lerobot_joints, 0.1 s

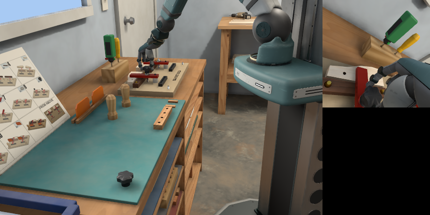R joints 61 36 109 -3 1, 364 -505 894, 0 0 -100, 48 -88 0, 12, tips 1 27 125, 30 65 125, 7 44 69. Torso joints 638. Base. Camera 671 857 1284, -24 -89 -39, -96 27 -3
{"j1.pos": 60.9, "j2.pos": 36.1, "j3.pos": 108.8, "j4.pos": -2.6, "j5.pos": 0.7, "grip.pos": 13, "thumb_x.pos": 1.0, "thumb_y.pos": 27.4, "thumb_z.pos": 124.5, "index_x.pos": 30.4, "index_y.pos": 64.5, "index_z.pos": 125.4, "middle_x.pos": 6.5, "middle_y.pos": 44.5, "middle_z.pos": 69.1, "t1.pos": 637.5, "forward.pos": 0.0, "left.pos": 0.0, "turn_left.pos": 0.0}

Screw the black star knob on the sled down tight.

{"j1.pos": 61.0, "j2.pos": 36.0, "j3.pos": 108.9, "j4.pos": -2.6, "j5.pos": 0.7, "grip.pos": 1, "thumb_x.pos": 16.0, "thumb_y.pos": 40.4, "thumb_z.pos": 120.5, "index_x.pos": 20.4, "index_y.pos": 51.5, "index_z.pos": 120.4, "middle_x.pos": 6.5, "middle_y.pos": 44.5, "middle_z.pos": 70.1, "t1.pos": 637.5, "forward.pos": 0.1, "left.pos": 0.1, "turn_left.pos": 0.0}
